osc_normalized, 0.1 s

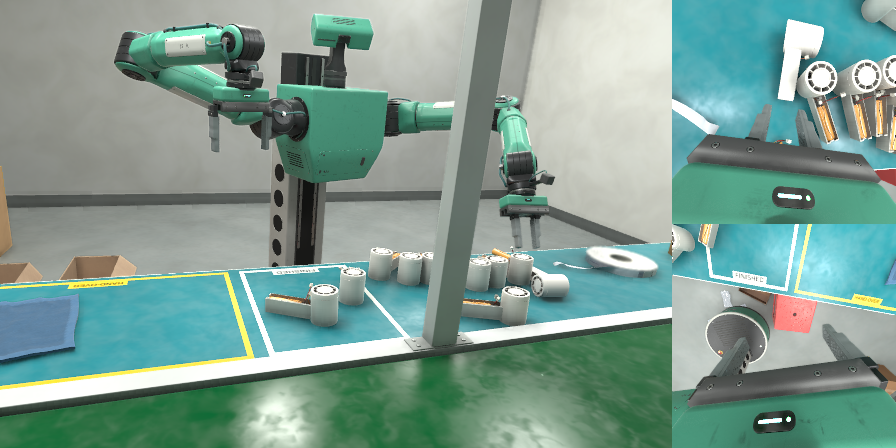R 397 -527 287, 0 0 -100, 0 -100 0, 110. L 767 83 75, 43 -26 -86, -51 -86 0, 37. Camera 1347 -1039 449, -73 61 -30, 63 78 7

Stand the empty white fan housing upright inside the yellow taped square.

[0.000, 0.000, 0.000, 0.000, 0.000, 0.000, -1.00, 0.020, -0.019, -0.026, 0.007, 0.019, 0.012, 0.33]
